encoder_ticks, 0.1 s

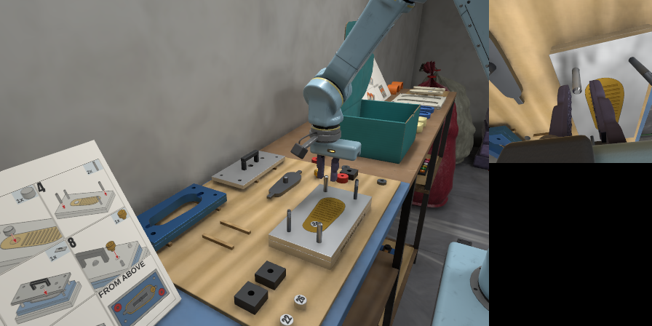R joints 25 25 12 122 -19 39 74, 459 -108 87, 0 0 -100, -100 1 0, 21. Torso joints 515. Camera 194 570 432, 54 -74 -40, -82 -57 -5
2327,2335,2182,3436,1831,2495,2891,21,515

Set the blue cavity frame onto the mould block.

2315,2316,2187,3412,1828,2545,2882,21,515
